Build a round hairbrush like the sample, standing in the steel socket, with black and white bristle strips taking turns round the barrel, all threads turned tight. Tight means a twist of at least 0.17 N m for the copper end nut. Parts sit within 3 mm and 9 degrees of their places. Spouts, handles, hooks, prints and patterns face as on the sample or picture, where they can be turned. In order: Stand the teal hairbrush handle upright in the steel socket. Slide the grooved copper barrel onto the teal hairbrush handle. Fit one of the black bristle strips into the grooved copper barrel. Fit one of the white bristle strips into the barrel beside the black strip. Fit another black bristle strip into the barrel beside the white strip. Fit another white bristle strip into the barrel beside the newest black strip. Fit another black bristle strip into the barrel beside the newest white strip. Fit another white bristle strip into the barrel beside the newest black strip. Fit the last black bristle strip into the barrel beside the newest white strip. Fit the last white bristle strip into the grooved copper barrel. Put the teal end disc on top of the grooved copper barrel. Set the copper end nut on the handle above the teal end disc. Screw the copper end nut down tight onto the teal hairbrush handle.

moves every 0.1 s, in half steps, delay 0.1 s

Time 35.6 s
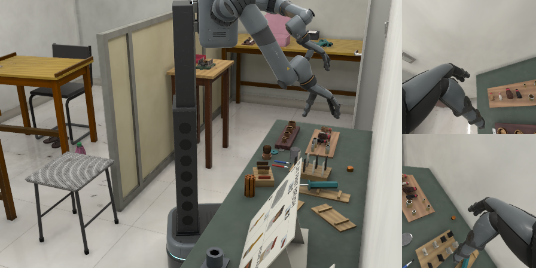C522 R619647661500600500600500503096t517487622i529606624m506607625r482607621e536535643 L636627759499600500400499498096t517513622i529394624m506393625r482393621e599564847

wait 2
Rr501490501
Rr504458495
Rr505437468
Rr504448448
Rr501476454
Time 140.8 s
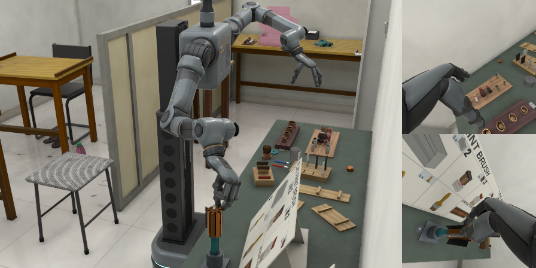C522 R514661525469590468574501433000t523536624i524557623m506544575r487540567e478641634 L625642752492599486411499546096t517513622i529394623m506393625r482393621e571573849

R505472506
R503482503
R501490502
hold
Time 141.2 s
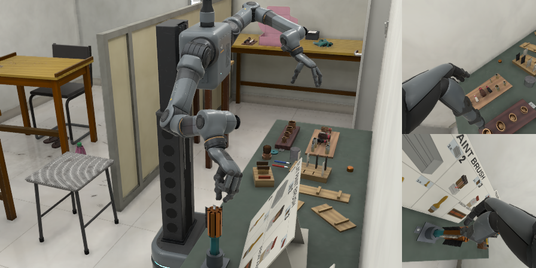C522 R515657526470590468574501433000t523535624i524557623m506544575r487540567e478641633 L625642752492599486411499546096t517513622i529394623m506393625r482393621e571573849

hold
hold
Rt494492500i501509502
Rt494486500i501514502
Rt495483500i502517501
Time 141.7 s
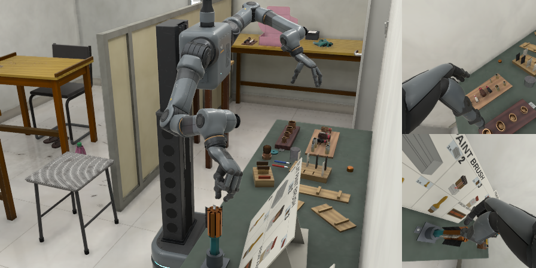C522 R515656526470590468574501433009t519528624i525565625m506544575r487540567e478641633 L625642752492599486411499546096t517513622i529394623m506393625r482393621e571573849

Rt498481500i502517500
Rt500481500i502518500
Rt500481500i502519500
Rt500482500i502517500
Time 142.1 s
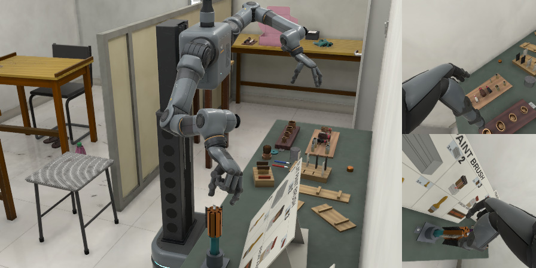C522 R515656526470590468574501433043t517506624i527587625m506544575r487540567e478641633 L625642752492599486411499546096t517513622i529394623m506393625r482393621e571573849

Rt500486500i501514500
Rt500490498i501509499
Rt500493498i501506499
Ri500504499
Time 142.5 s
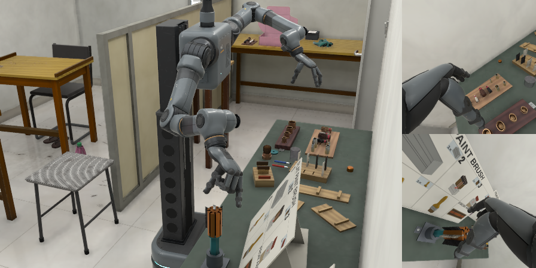C522 R515656526470590468574501433065t517490623i528601625m506544575r487540567e478641633 L625642752492599486411499546096t517513622i529394623m506393625r482393621e571573849

hold
hold
hold
R507502511500498500500t500505501i499491501
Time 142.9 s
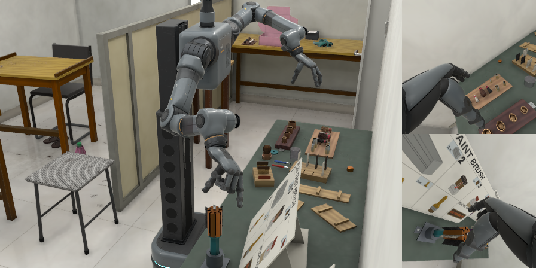C522 R515656526470590468574501433071t517488622i529605624m506544575r487540567e478641633 L625642752492599486411499546096t517513622i529394623m506393625r482393621e571573849

R516504522t500510501i498485501
R530508540500498500500t500512502i499485501
R542512555500496500500t500513501i499488500
R544512555t500513500i499488500
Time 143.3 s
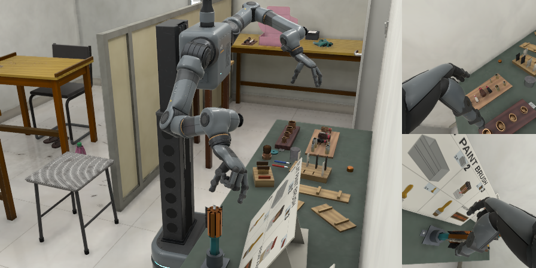C522 R521658534470589467575501434050t517500624i527588625m506544575r487540567e477645637 L625642752492599486411499546096t517513622i529394623m506393625r482393621e571573849

R543510553501498498500t500510500i499489500
R549512559502496499500t500510500i499488500
R558514570502496501500t500510500i499488500
R567514577500496500500t500509500i499488500
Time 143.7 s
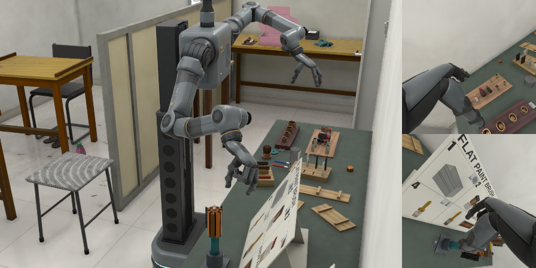C522 R531660545471590466577501436032t517511624i526575625m506544575r487540567e478648642 L625642752492599486411499546096t517513622i529394623m506393625r482393621e571573849

R568514579500496500500t500508500i499489500
R570514580502494501500t500509500i500494500
R570512578502494499500t500510500i500496500
R571512576501496498500t500505500
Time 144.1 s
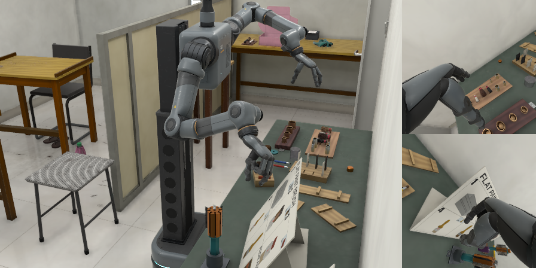C522 R548663565473590465579500439013t517524624i525563625m506544575r487540567e481655650 L625642752492599486411499546096t517513622i529394623m506393625r482393621e571573849

R570512578500496500500t500503499i499494499m500500499r500500499
R570510578502494501500t500502500i500499500m500500499r500499500
R572510578t500502499i500499499m500500499r500499500
R573510577501496498500t500506499i500497499r500500499
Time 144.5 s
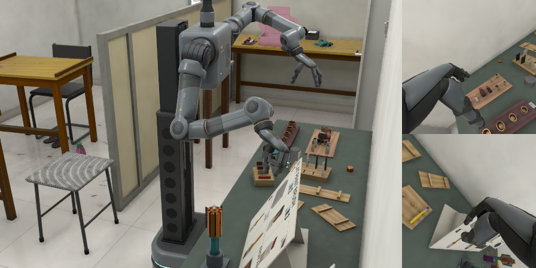C522 R564666582474590465581501442008t517527624i525561625m506544574r487540567e488658654 L625642752492599486411499546096t517513622i529394623m506393625r482393621e571573849

R571508576501494498500t500501500i500501500m500500501r500501500
R570508578502494501500t500503500i500498500m500500501r500501500
R568510577502496501500t501506499i500495499m500500498r500500498
R564510570500496500500t500501500i500502500m500500501r500500501
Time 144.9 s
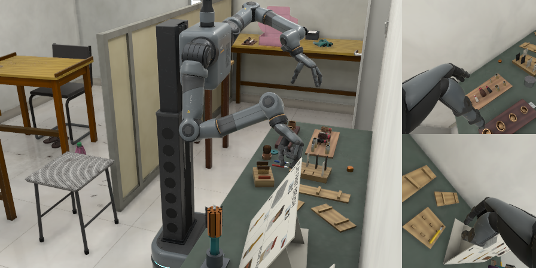C522 R580668599476590464583500445003t517531623i524558624m506544574r487541566e496660658 L625642752492599486411499546096t517513622i529394623m506393625r482393621e571573849

R560510564500496500500m500500501r500500501
R552508556501496498500
R547510552502496499500
R553514560502496501500
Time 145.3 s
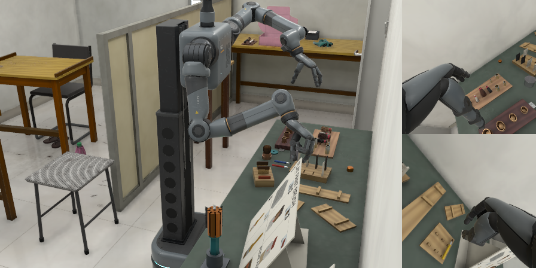C522 R592670612477590464585500447005t517531623i525562624m506544575r487541567e503661661 L625642752492599486411499546096t517513622i529394623m506393625r482393621e571573849

R564518570500494500500
R570522573501494498500
R571524576501496498500e543498511
R569528575500496500500e542490492
